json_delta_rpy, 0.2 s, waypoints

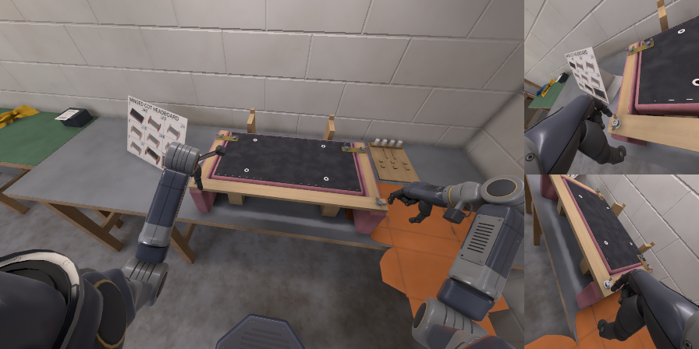R 499 -368 208, 0 0 -100, 80 60 0, 38, tips 15 11 123, 15 85 126, 6 43 73, -10 40 65, -21 39 59. L 521 311 206, 0 0 -100, -80 -59 0, 40, tips 15 -10 124, 15 -86 126, 6 -43 73, -10 -40 65, -21 -39 58. Base. Camera 111 12 739, 66 10 -75, 16 -99 0

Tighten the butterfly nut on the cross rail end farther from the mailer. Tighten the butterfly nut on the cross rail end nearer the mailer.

{"right": {"position": {"x": 4.3, "y": 3.1, "z": 0.1}, "rotation": {"roll": 0.0, "pitch": 0.1, "yaw": 5.6}, "grip": 0.28, "thumb": {"thumb_x": 0.0, "thumb_y": 3.1, "thumb_z": -3.1}, "index": {"index_x": 0.0, "index_y": -4.2, "index_z": -3.1}, "middle": {"middle_x": 0.0, "middle_y": -0.1, "middle_z": -1.1}, "ring": {"ring_x": 0.0, "ring_y": 0.0, "ring_z": -0.3}, "little": {"little_x": 0.0, "little_y": 0.0, "little_z": -0.4}}, "left": {"position": {"x": 1.8, "y": 2.3, "z": -0.9}, "rotation": {"roll": 0.0, "pitch": 0.0, "yaw": 2.6}, "grip": 0.32, "thumb": {"thumb_x": 0.5, "thumb_y": -2.5, "thumb_z": -2.6}, "index": {"index_x": 0.6, "index_y": 4.0, "index_z": -3.0}, "middle": {"middle_x": 0.0, "middle_y": 0.0, "middle_z": -0.5}, "ring": {"ring_x": 0.0, "ring_y": 0.1, "ring_z": -0.5}, "little": {"little_x": 0.6, "little_y": 0.0, "little_z": -1.5}}, "base": {"forward": -0.7, "left": -0.5, "turn_left": 0.0}}
